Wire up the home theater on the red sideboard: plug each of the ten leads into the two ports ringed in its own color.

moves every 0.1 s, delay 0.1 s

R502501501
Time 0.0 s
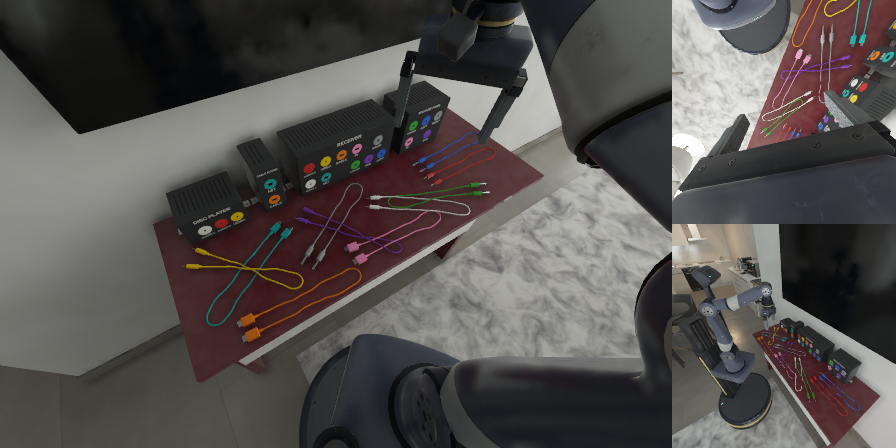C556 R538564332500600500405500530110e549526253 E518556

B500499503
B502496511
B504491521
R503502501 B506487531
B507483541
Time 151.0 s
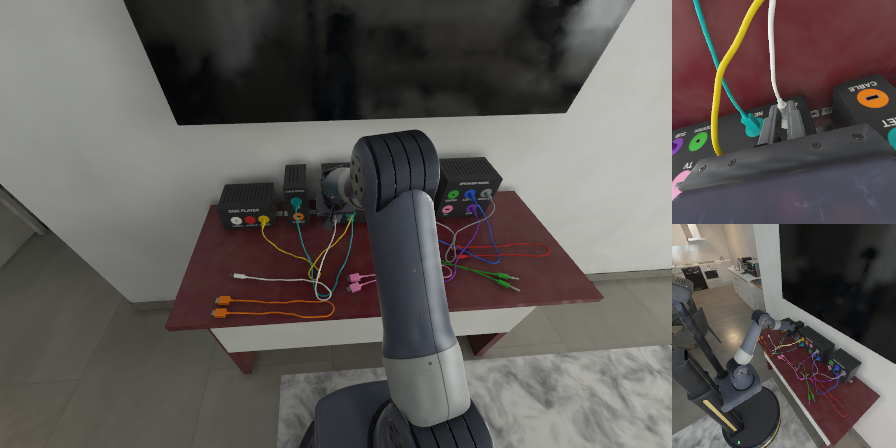C546 R498660408498593536400501493011e518555323 E494546

R500500511502500501500
R500501513
R500501513
R500500510
hold
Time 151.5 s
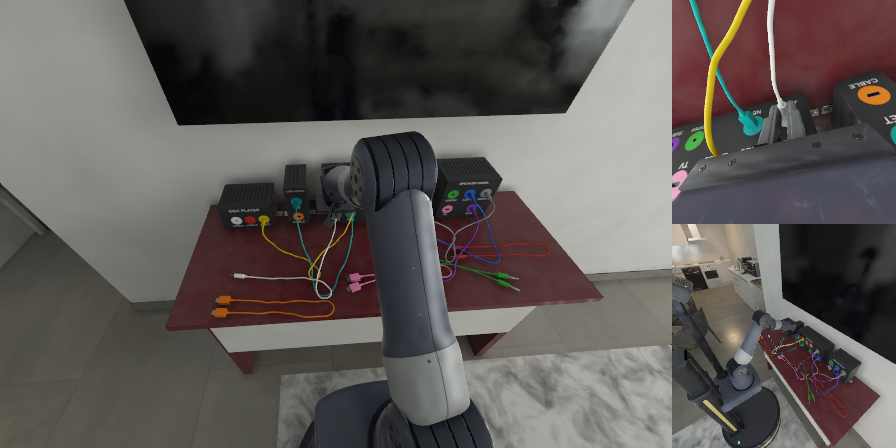C546 R498660409498594535400500493011e518556324 E494546

hold
R500500504
R501500499
R501500498
hold
hold
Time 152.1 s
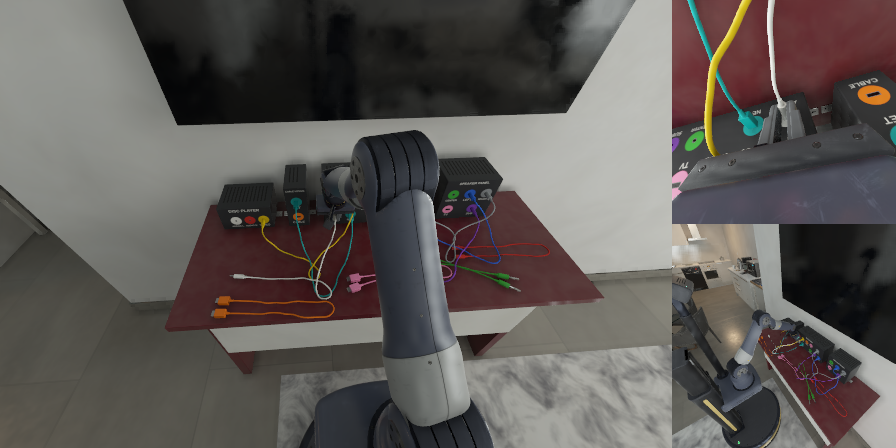C546 R498660408497593537400500493011e518555323 E494546

R501500499500500500511
hold
hold
R501500499501500500500
R501495497
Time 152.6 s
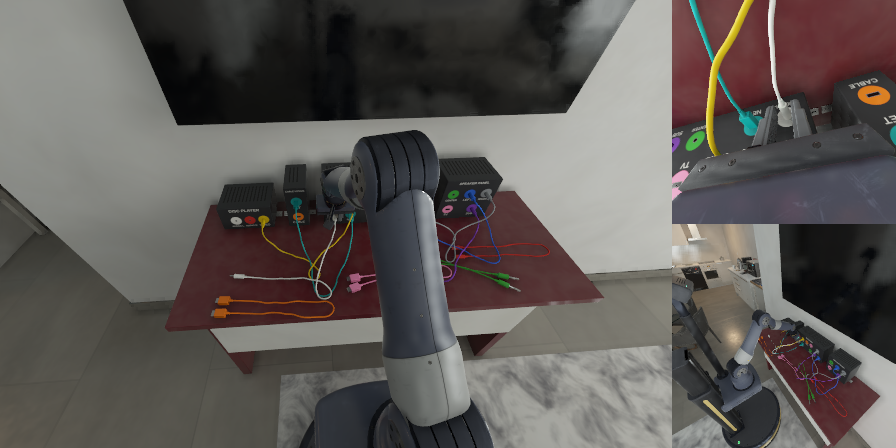C546 R498660408497593537400500493022e519555323 E494546

R501486493
R501474489
R501463485
R497458480500495500500
R490460476500487500500
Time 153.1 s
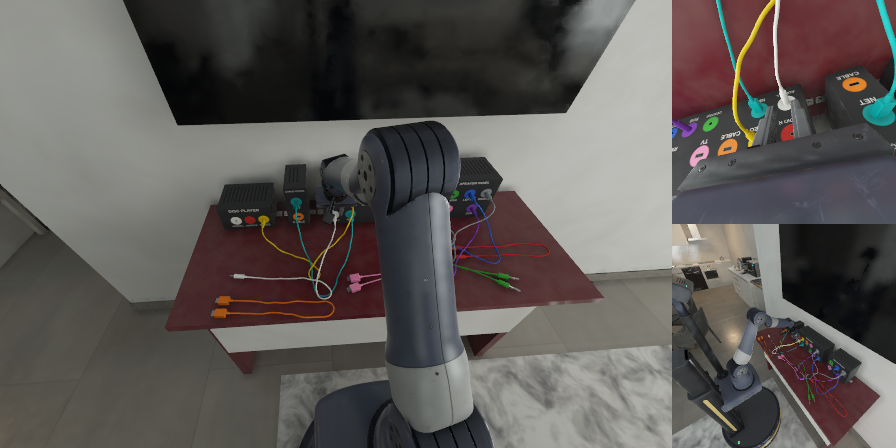C546 R498644402496593537400500490022e521546312 E494546

R478473473500480500500
R464494472500476500500
R457510473499475500500
R455513473499474500500
R457513473500473500500
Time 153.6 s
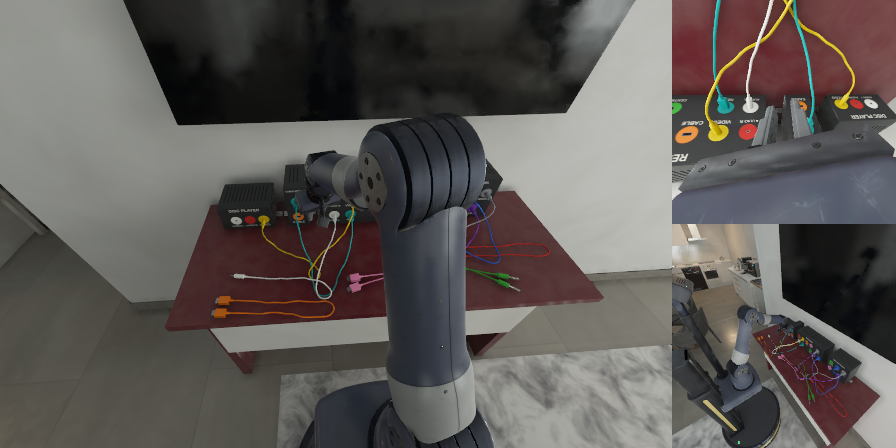C546 R479640387481593532414500448022e518542303 E494546

R458513474500473500500
R458512474500473501500
R458512473500472501500
R458513472500472500500
R457513472500473500500
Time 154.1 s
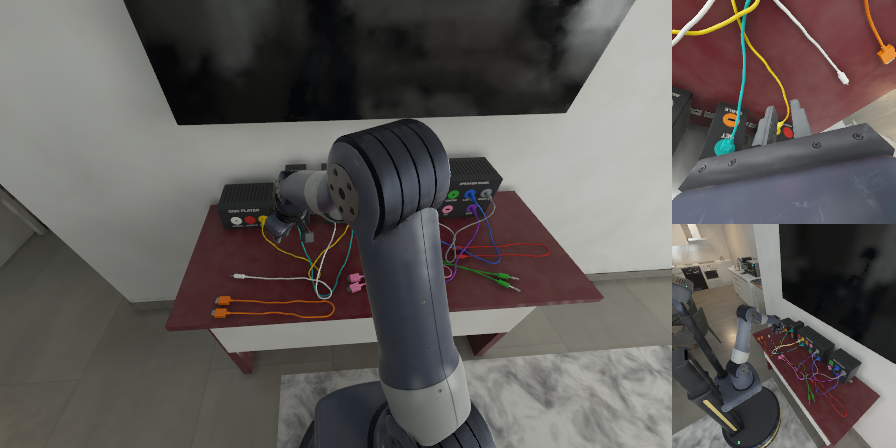C546 R455647373468593518451500413022e510544304 E494546

R455513471500474501500
R455513471500476501500
R459516476500480500500
R467518486500486500500
R477517494499492501500
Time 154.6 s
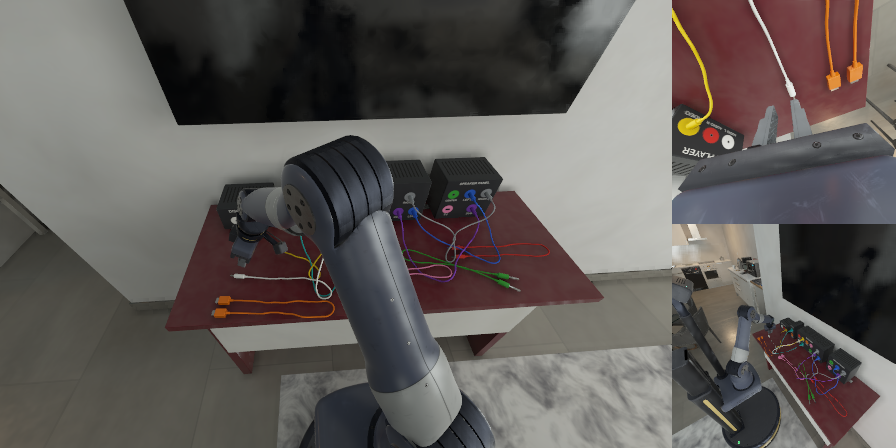C546 R433655360463593504490500401022e498551307 E494546

R487512499
R494507500
R498504500
hold
hold
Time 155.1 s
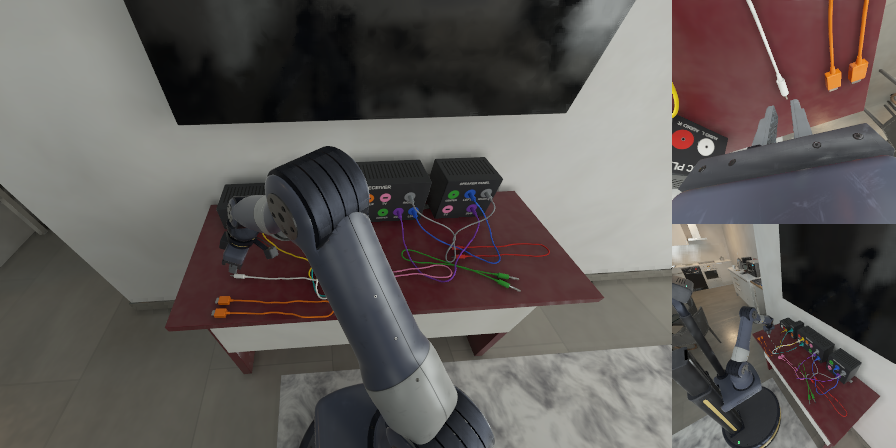C546 R428659359462593502492499400022e495554309 E494546

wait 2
R502505498501500500500
R504511496501501500500
R504516496
R503518497
R502517499
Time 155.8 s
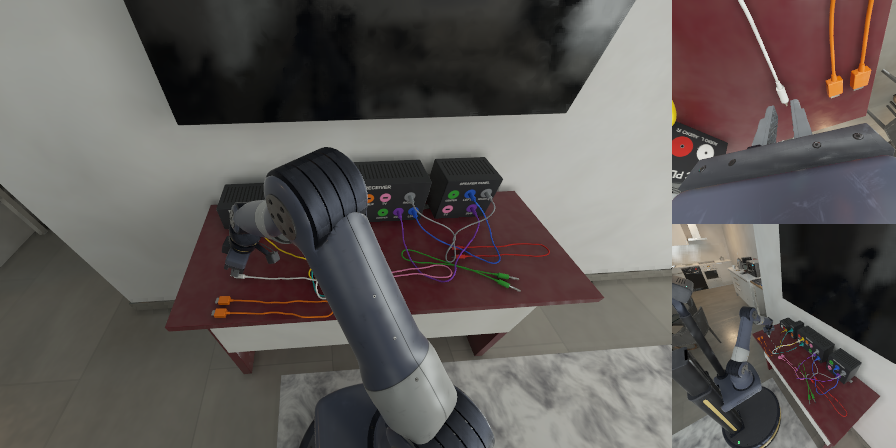C546 R429664358463593504491500400022e494556310 E494546

R501514499
R501510499
R501507499
R501504500
hold
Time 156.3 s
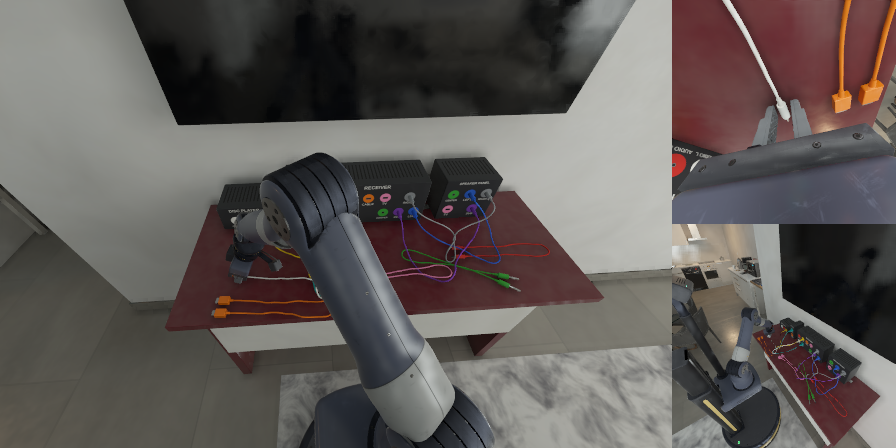C546 R430670358463593503491500400022e492558312 E494546

hold
R500502500500501500478
hold
hold
R501502501
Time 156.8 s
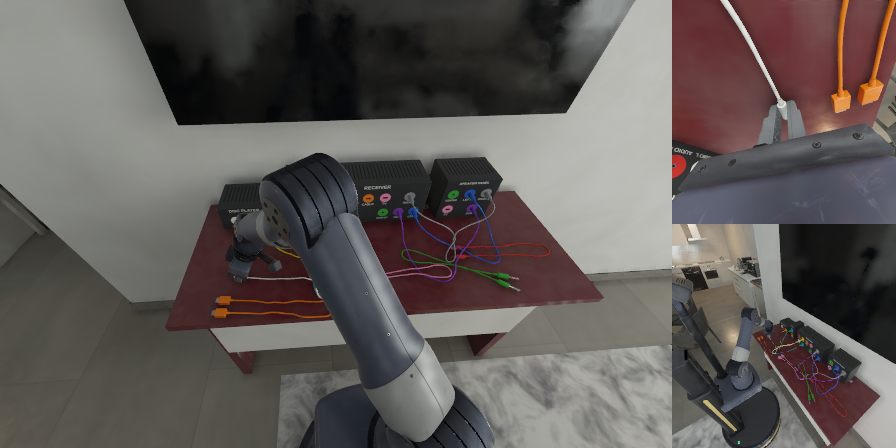C546 R429670358463593503490500400011e492558312 E494546

hold
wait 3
R501492501
R500481503501503500500
R498474506500511500500
R497475509500519499500
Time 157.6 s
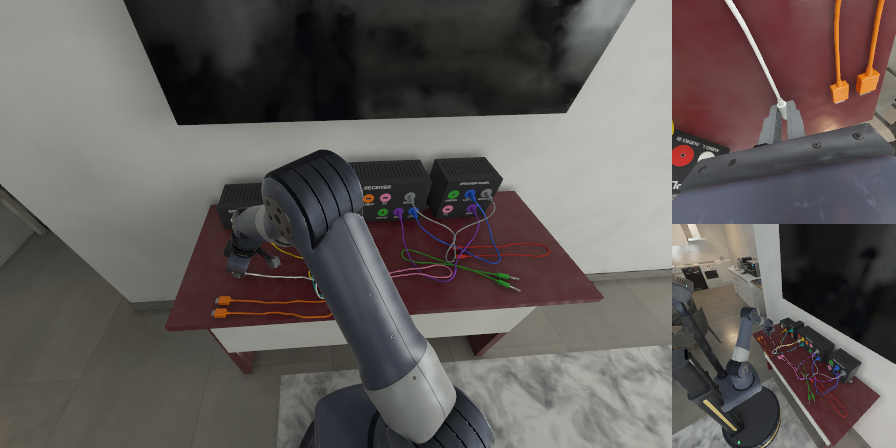C546 R429663360463593506483500401011e494555309 E494546

R494480516500525499500
R491487522500529500500
R490494524500530500500
R491497524500530500500
R492500524500530500500
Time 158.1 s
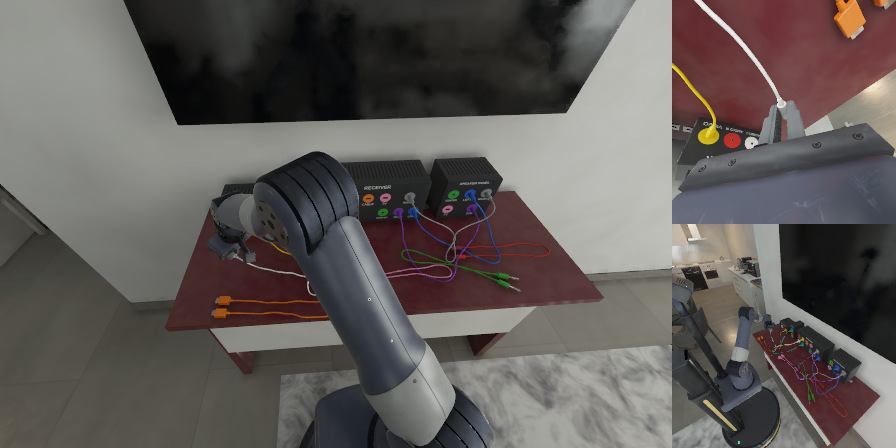C546 R424656371473593523436500423011e491556308 E494546

R492501524500530500500
R491502523500530500500
R492504523500531500500
R493508525500530500500
R494511527500529501500
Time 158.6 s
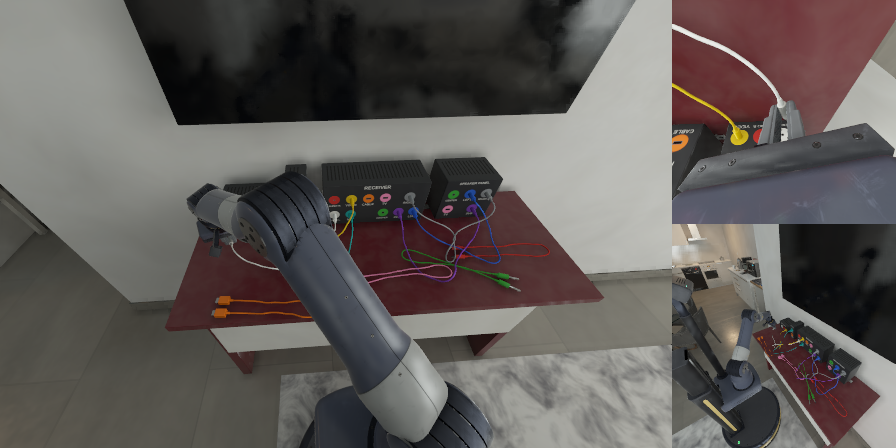C546 R420658385490594534405501470011e482568313 E494546

R496511528500522501500
R498508527500513500500
R500504520500506500500
R501501512
R501499506
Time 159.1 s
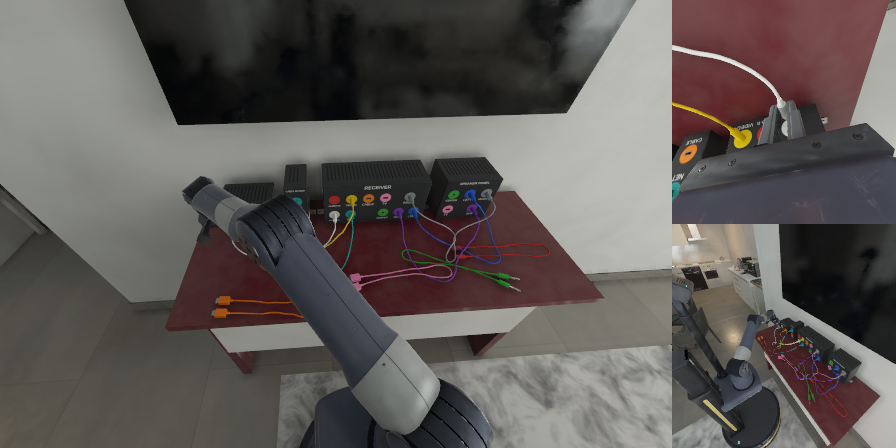C546 R418661397498594535400501493011e477582320 E494546

R500500503
hold
hold
hold
R501500500
R500500501
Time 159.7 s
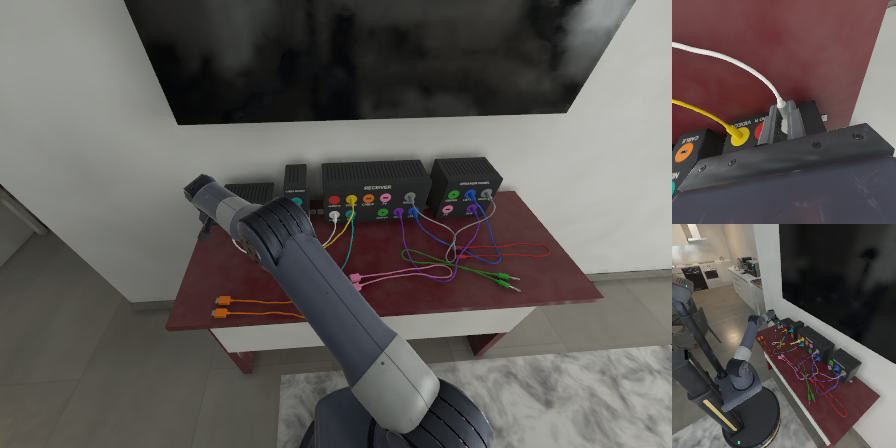C546 R418661398498594535400501493011e477583321 E494546

R500500502
R500499504
R500499505
R501500505
R501501504
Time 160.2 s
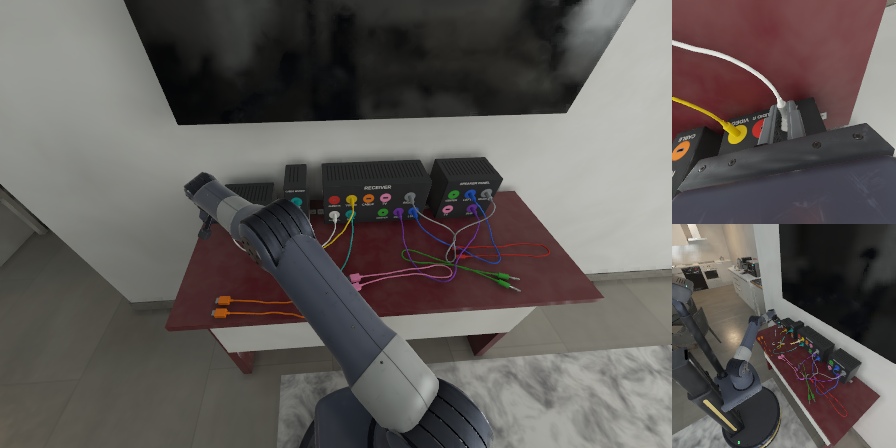C546 R417661400498594535400501493011e477586322 E494546

R500501506
R500501506
R500501507
R500501507
R500501508
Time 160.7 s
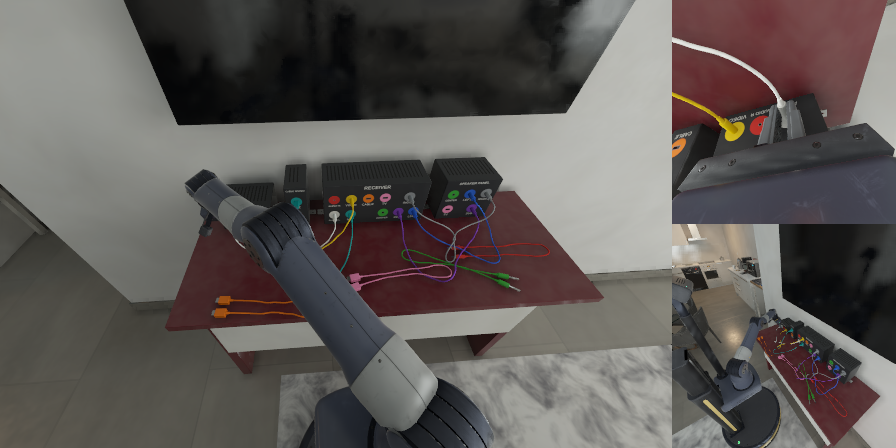C546 R417661402499594534400501493011e476589324 E494546

R500501510
R500501511
R500501511
hold
R499501511
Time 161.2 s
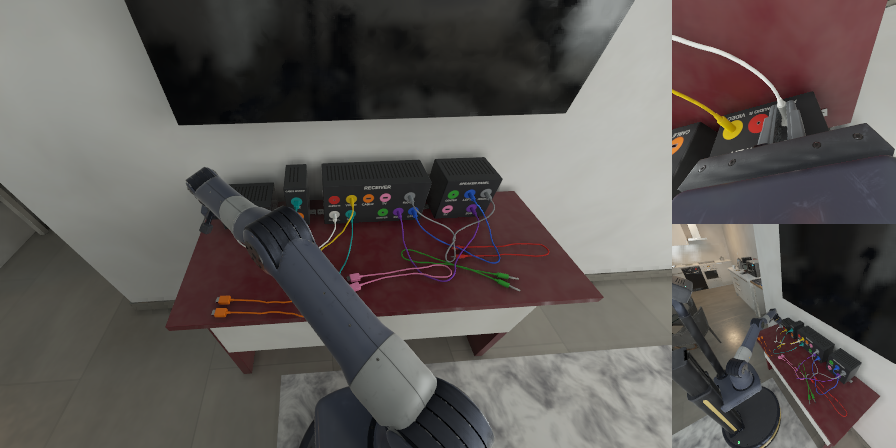C546 R417661404499594533400502493011e476592326 E494546

hold
hold
R500501504
R501501498
R501501497
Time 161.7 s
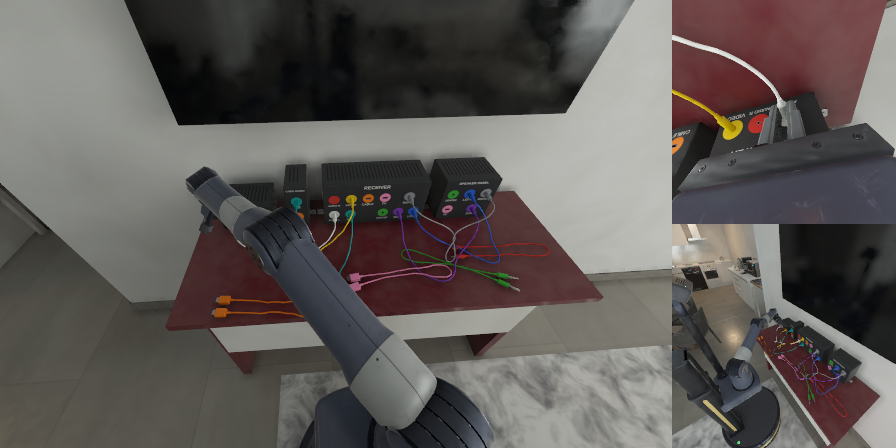C546 R417661403499594534400501493011e476589324 E494546

R501501497501500501500
hold
hold
R501500498500500500520
hold
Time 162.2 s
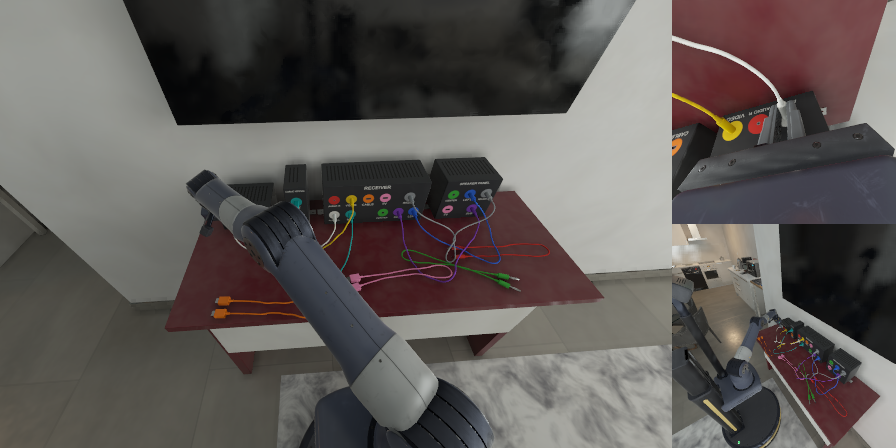C546 R417661403497593536400500493013e477587323 E494546

hold
hold
R501499498
R502492494
R502483487500499500500
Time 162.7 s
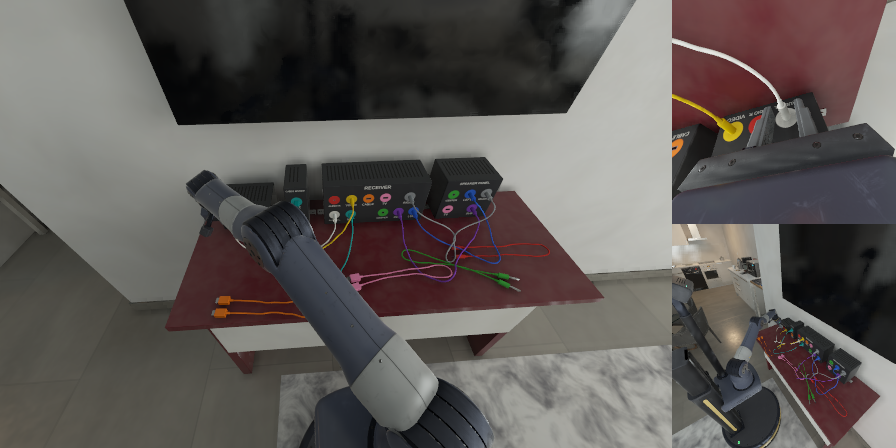C546 R417660402497593536400500493031e477586322 E494546

R506476476500496500500
R512475466500492500500
R520483459500486500500
R528493456500482500500
R537499459500480500500
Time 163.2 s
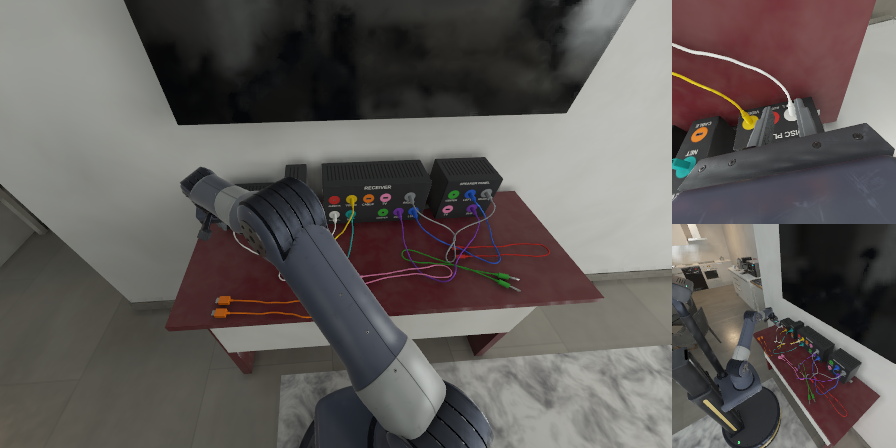C546 R424650386491593535403500477031e487561310 E494546

R545502465500478500500
R550503473499476499500
R554503480499475499500
R556503485500474500500
R555503489500474500500
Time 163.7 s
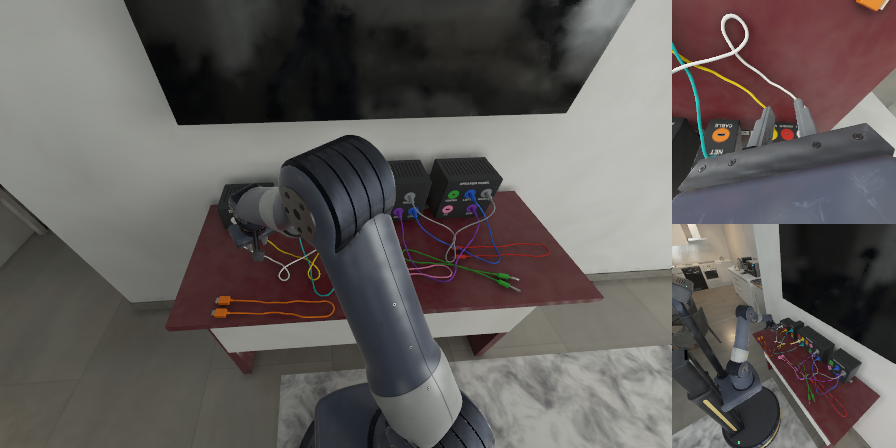C546 R449651371477593529422500437031e506545302 E494546

R556503491500473499500
R556503492500473499500
R556503493500473500500
R556503494500474500500
R556503493500475500500
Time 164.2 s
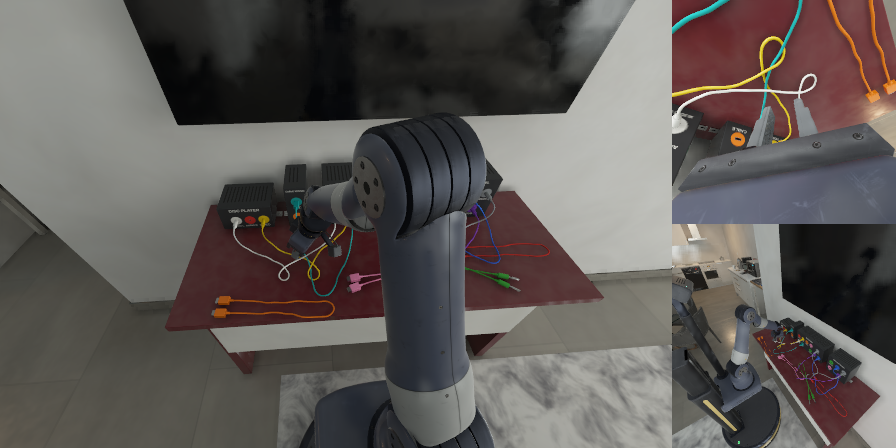C546 R479652367465593514461500408031e522540302 E494546

R557504491500476500500
R558503490500477499500
R556504489500479499500
R544509488500484500500
R530515489500490500500
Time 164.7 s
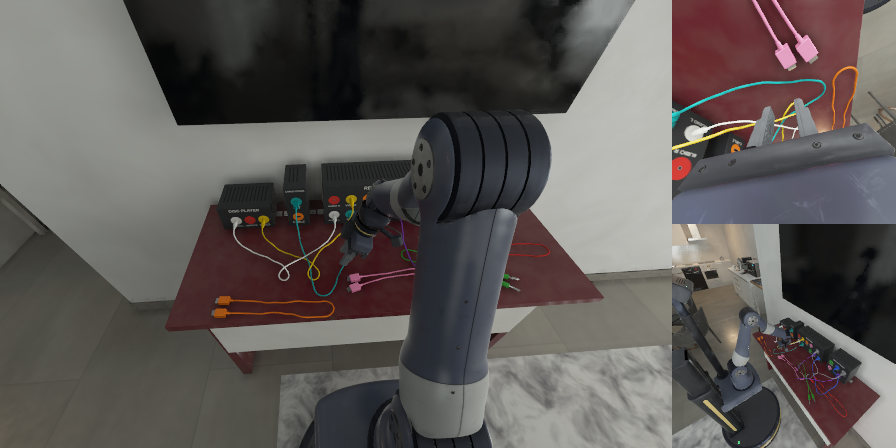C546 R510653362462592499502500400031e535540304 E494546

R513515493500495499500
R501512497
R496508499
hold
hold
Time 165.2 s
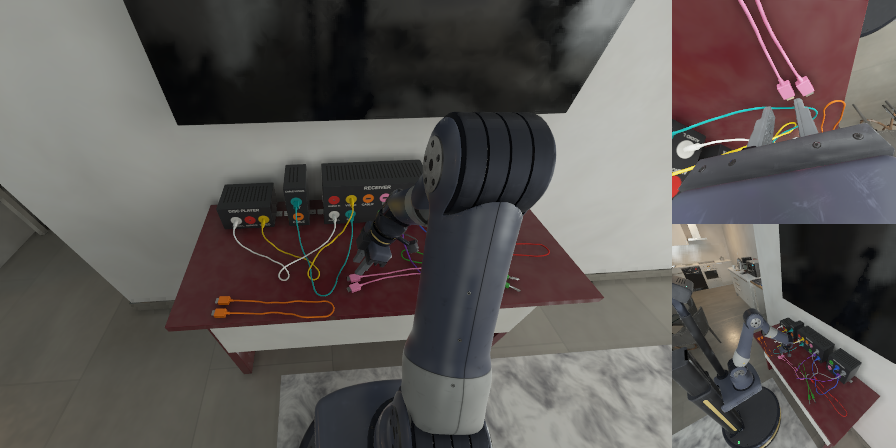C546 R514659359462593497508500400031e536542307 E494546

hold
R497503494500495500500
R493505487500490500500
R491506482500488500500
R490507480501486500500
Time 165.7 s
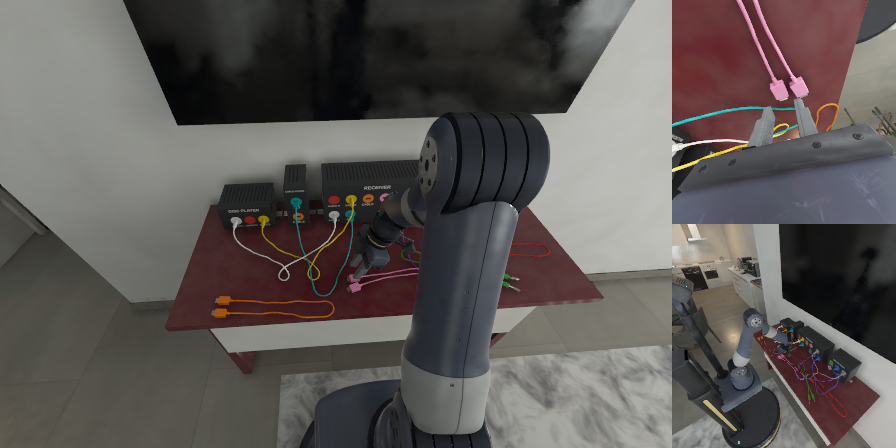C546 R511660355463593492520500402031e534542307 E494546

R490510480500485500500
R491513482500487500500
R495516489500492500500
R499518496
R501515499
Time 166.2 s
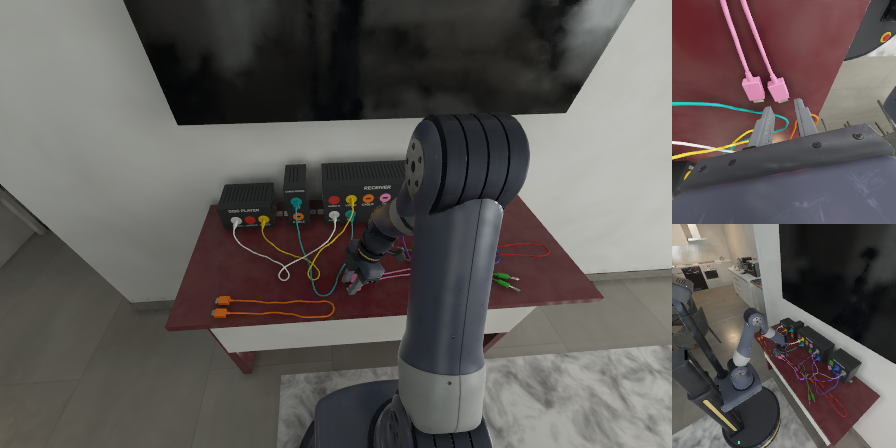C546 R507667348465593486538500408031e532544310 E494546

R501510500
hold
R500502500
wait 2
R504501501
R508501503
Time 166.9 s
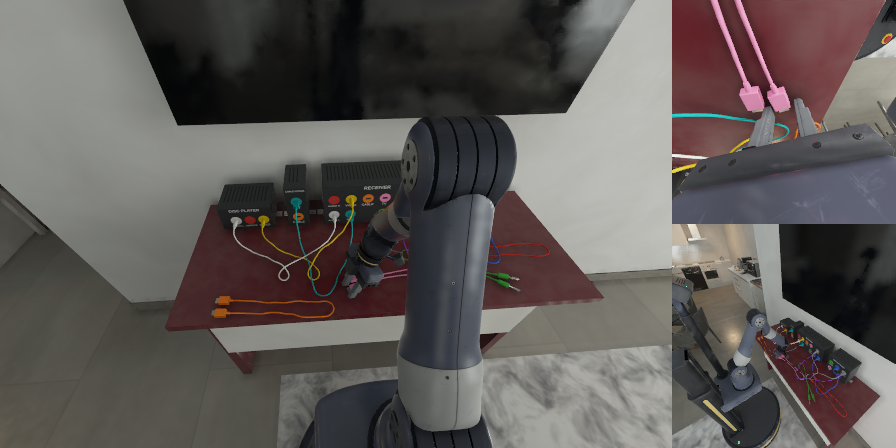C546 R508670348465593486538500407031e532545312 E494546

R511500504
R511500504
R509501503
R506502502
R504502501
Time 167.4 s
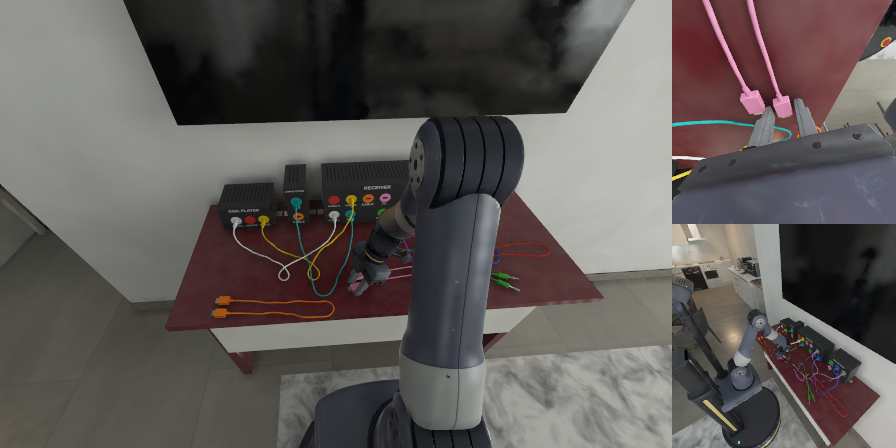C546 R512669350465593486538500407031e534546313 E494546

hold
hold
hold
R503501500
R505501501
R504502501
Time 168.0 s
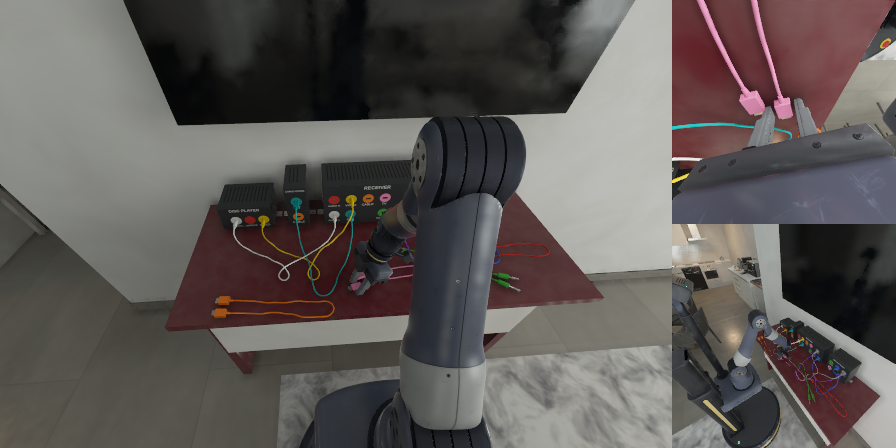C546 R514669350465593486538500407031e535546313 E494546

hold
hold
R501501500500500500469
hold
R500502500
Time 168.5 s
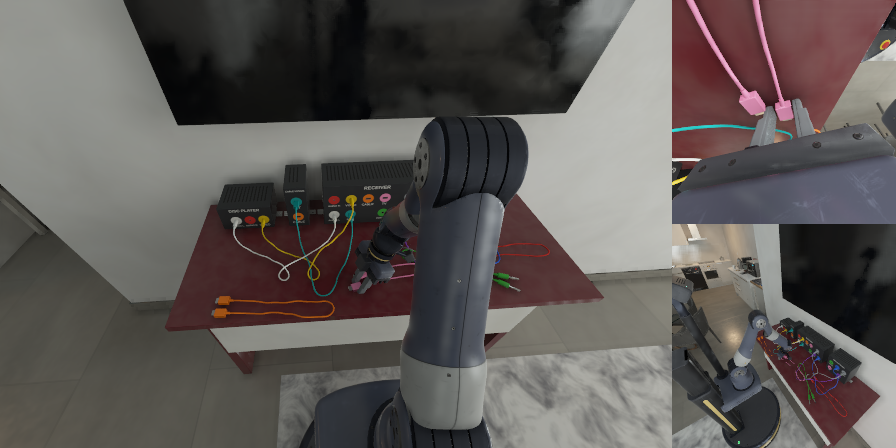C546 R515669350465593486538500407021e535546313 E494546

hold
hold
hold
R501492500
R502480501500501500500
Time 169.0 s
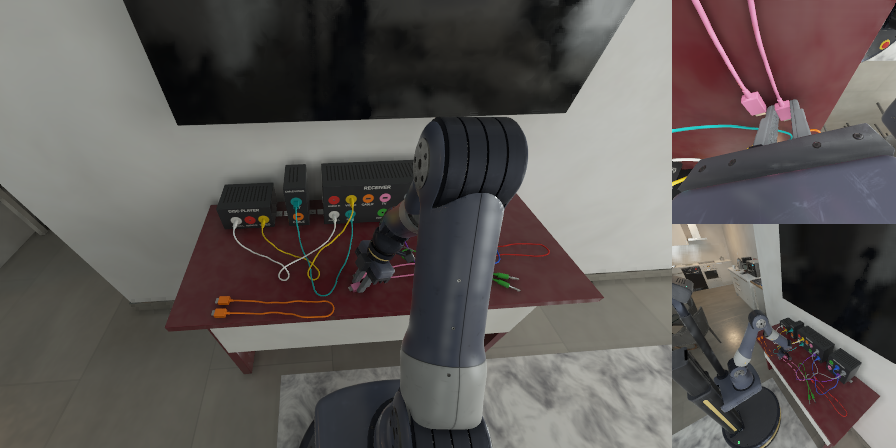C546 R515668350465593486538500407020e535545312 E494546

R506468503500504500500
R510459506500508500500
R513454508500513500500
R517452511500518500500
R524455514500522500500
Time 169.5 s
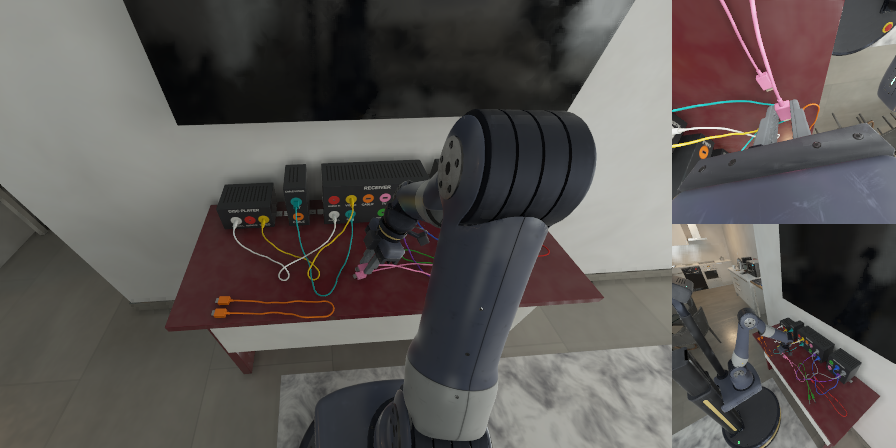C546 R520645355463593493519501402020e538537296 E494546

R530461516500524500500
R537471518500524500500
R543479519500525500500
R546486520500527500500
R546492519500526500500
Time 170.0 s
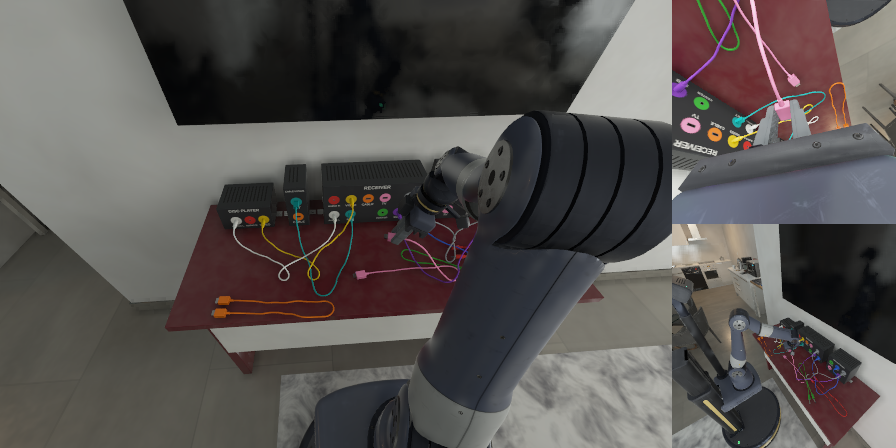C546 R541630365464593511472500404020e542534288 E494546

R547496519500526500500
R546500519500526500500
R547503520500527500500
R547506520500526499500
R547509521501526499500
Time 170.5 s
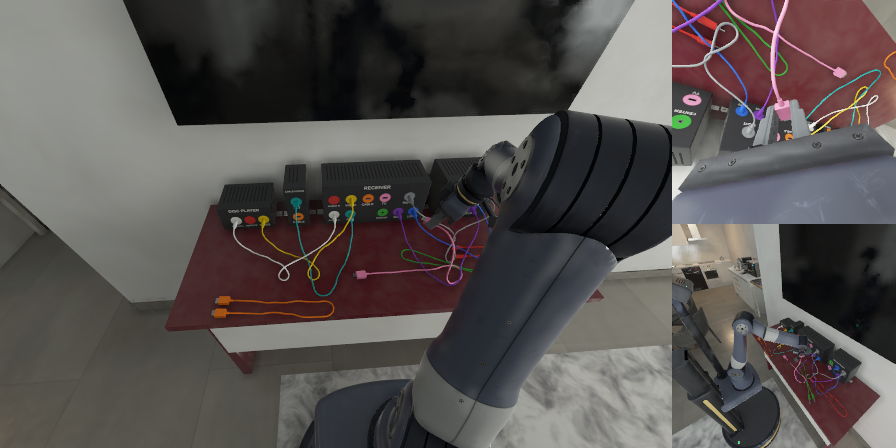C546 R567629376473593526429499430020e550537293 E494546

R546513523501527499500
R543520525500526500500
R538527527500524500500
R532535528501524499500
R524540529501522499500
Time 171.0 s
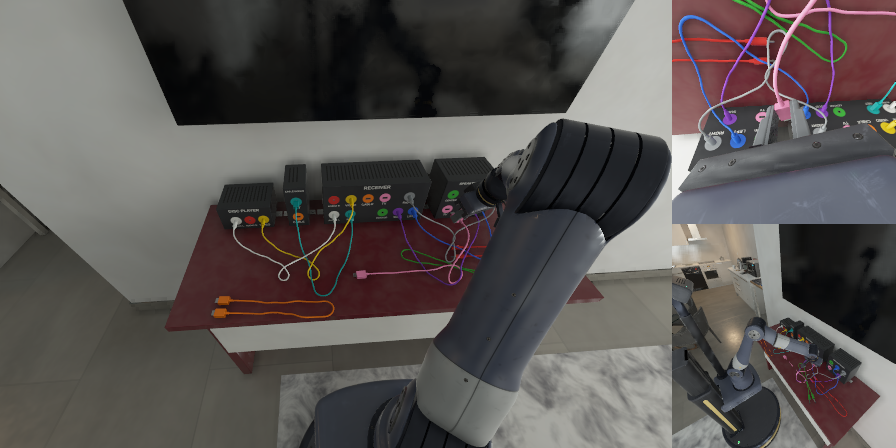C546 R589641390489593536404500471020e560545306 E494546

R519544531500519499500
R515542532500515500500
R508530532501508500500
R502517531
R499508522
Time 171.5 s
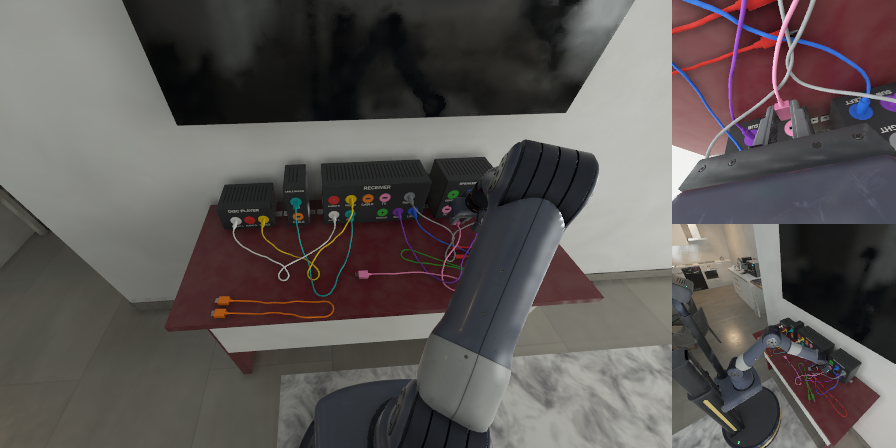C546 R596659407497593538400500493020e566560322 E494546

R498503512
R498500506
R499500503
hold
hold
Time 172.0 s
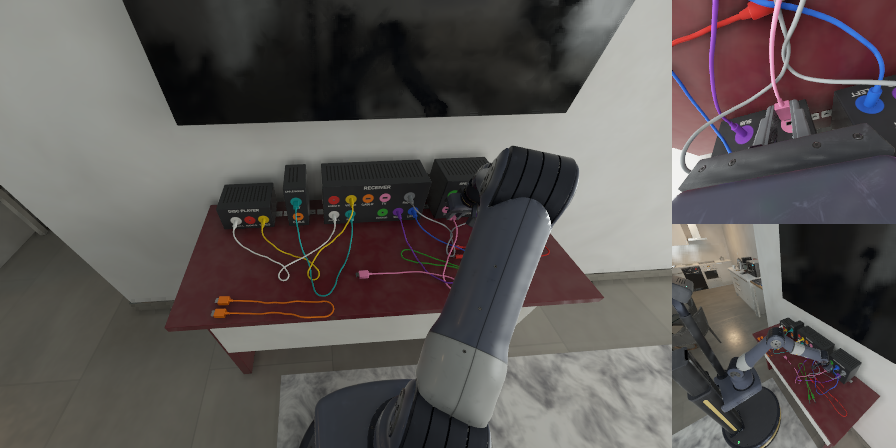C546 R595660411497593538400500492020e566563324 E494546

hold
hold
R499500500
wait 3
R499500500
R498500502
R498500504
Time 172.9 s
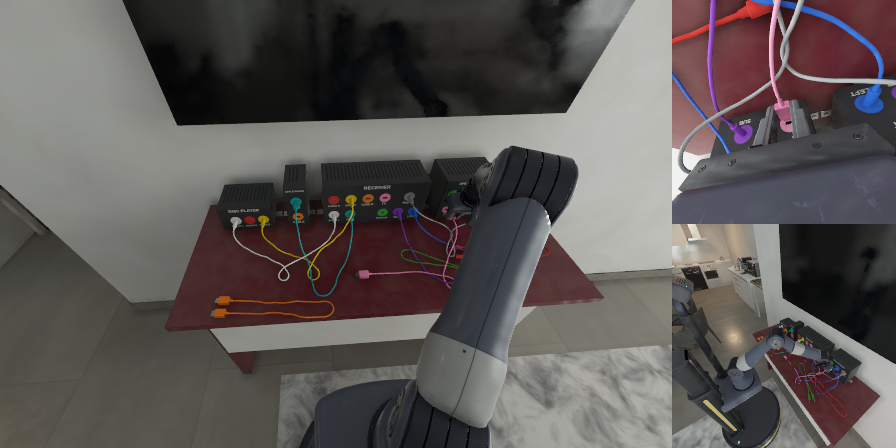C546 R595659412497593538400500492020e566563325 E494546

R499500505
R500501505
R500501505
R499500505
R499500506
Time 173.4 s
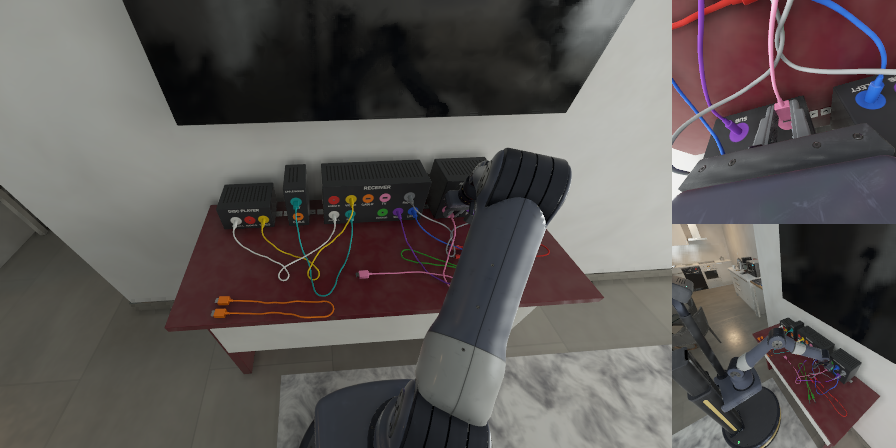C546 R595660414497593537400500492020e566565327 E494546

R498500508501501500500
R498500509
R498500510
R498500512
R498500514
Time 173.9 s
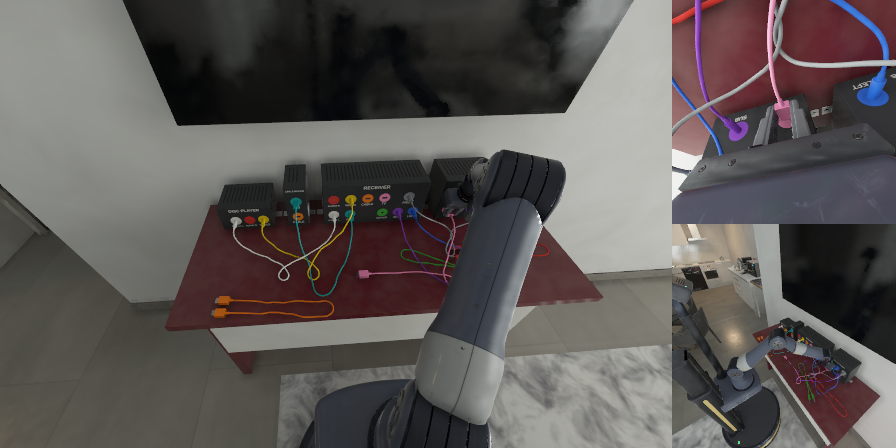C546 R595659416497593535400500493020e566566329 E494546

R498500512
hold
hold
R499500505
R499500499
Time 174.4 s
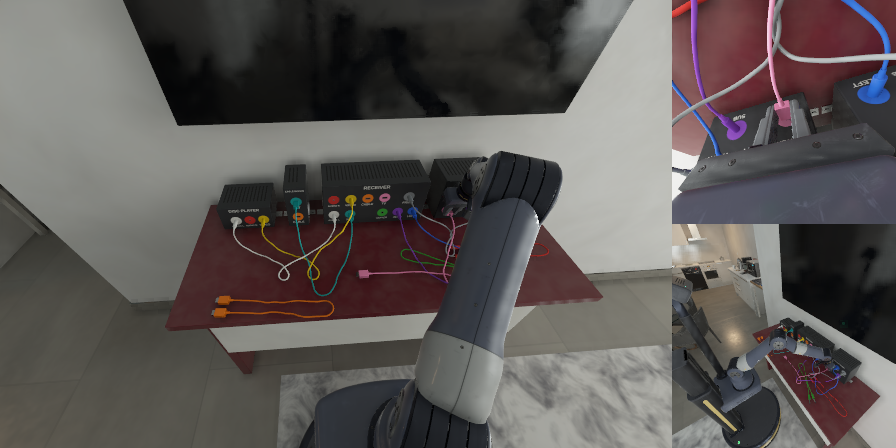C546 R595659417498593536400500493020e566566328 E494546

R499500497
hold
hold
R498499498500499500510
R498499498500499500508
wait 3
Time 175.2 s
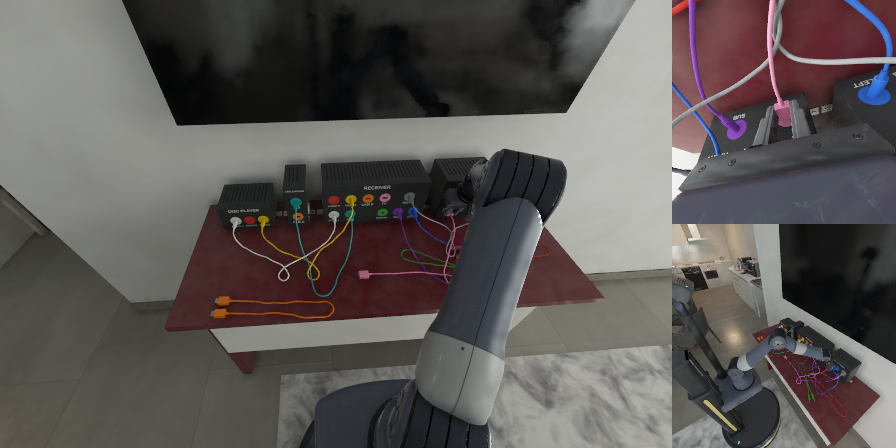C546 R595660416498593538400501493020e565565327 E494546

hold
R500499499
R500491496
R500480491
R501468486
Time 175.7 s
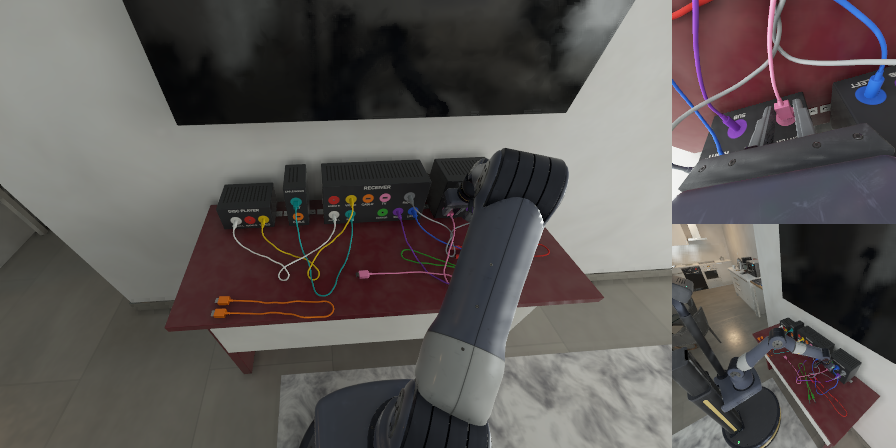C546 R594656414498593538400500493028e565562324 E494546

R502460483500503500500
R503459481500513500500
R504466480500523500500
R507482478500528500500
R512498474500529500500
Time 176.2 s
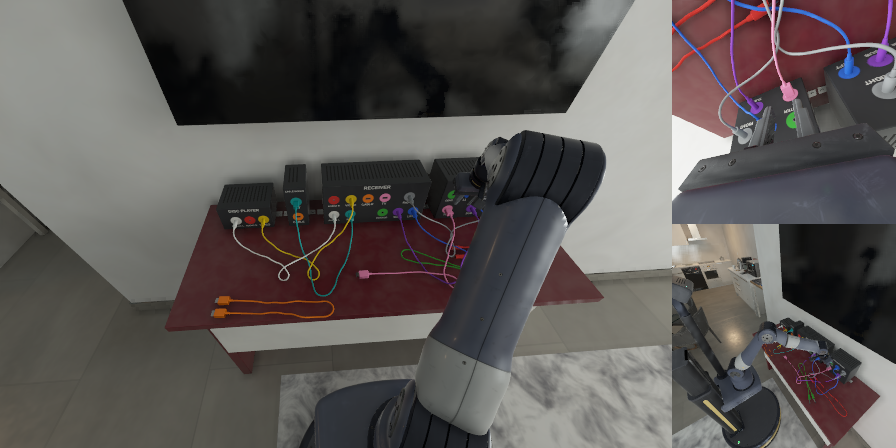C546 R596637405507592538401500517028e559549313 E494546

R514508473500529500500
R514511473500530501500
R513512474500530501500
R512511475500530500500
R511511475500530500500
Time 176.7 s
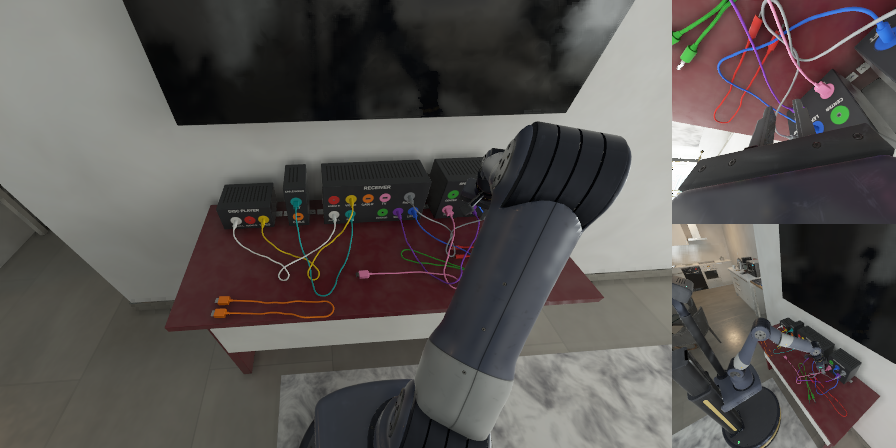C546 R604641391525593528425500567028e557546308 E494546

R511511475499530500500
R512511474499530500500
R512512474500530500500
R512512472500530500500
R511513471500529500500
